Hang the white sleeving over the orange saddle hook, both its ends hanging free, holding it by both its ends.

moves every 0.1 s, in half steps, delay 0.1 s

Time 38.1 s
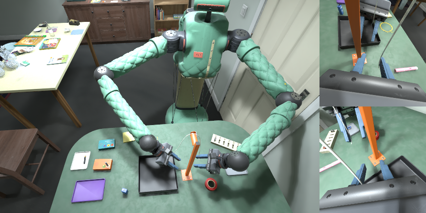C549 R522717333573564474467500406040e412652450 L544710335428564526533500594040e678666406

R485482508501500506500 L518482498497500495500
R468466514505500511500 L535466492493500489500
R448444523509500520500 L554444485491500482500e504438491
R437428528509500527500e492438510 L569428479491500473500e498456492
R430420527509500529500e493434512 L575420478491500471500e501418494
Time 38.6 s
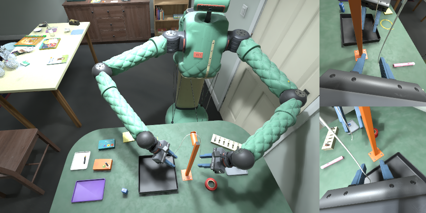C549 R515711336567571477467500406040e409645452 L550704333433570523533500594040e682658406

R430418525511498530500e498440507 L575422478491500469500e500398492
R432416527512498532500e501446504 L572412476489500470500e493404498
R436414526512500532500e504446501 L565418480489500470500e487424499
R447422521511500528500e509452496 L557422482491500471500e481432498
R461430516510500522500e512460491 L546430487492500475500e477444497
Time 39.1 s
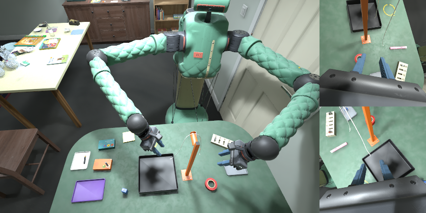C549 R497690342546587484467500406040e405628459 L569683327454587515533501594040e686634407

R472448513507500519500 L531450492494500483500e476464495
R482462509505500513500 L521464495495500489500e476476494
R493476506502500508500 L514480499499500494500
hold
hold
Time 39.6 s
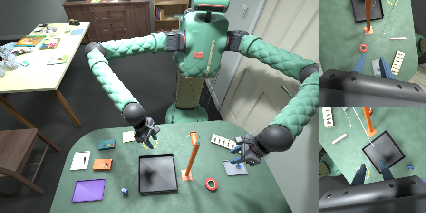C549 R489678345533594488467500406040e406620460 L576671324467594511533501595040e685622408

hold
L501496504
hold
hold
hold
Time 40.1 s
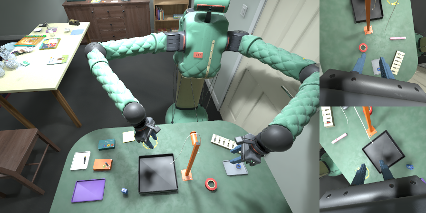C549 R489678345532594488467500406040e406620460 L576671324467594511533500594040e685622408

hold
L501498504
hold
L503496503
hold
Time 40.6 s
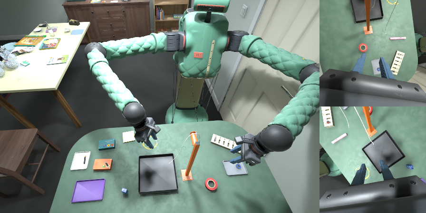C549 R489678345532594488467500406040e406620460 L576671324467594511533500594040e685622408

hold
hold
hold
hold
hold
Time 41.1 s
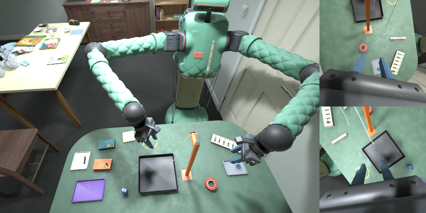C549 R489678345532594488467500406040e406620460 L576671324467594511533500594040e685622408

hold
hold
hold
hold
hold
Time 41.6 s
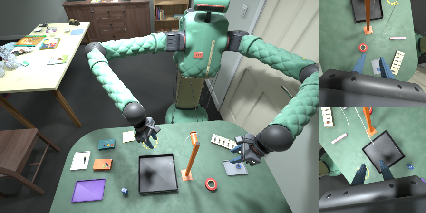C549 R489678345532594488467500406040e406620460 L576671324467594511533500594040e685622408

done
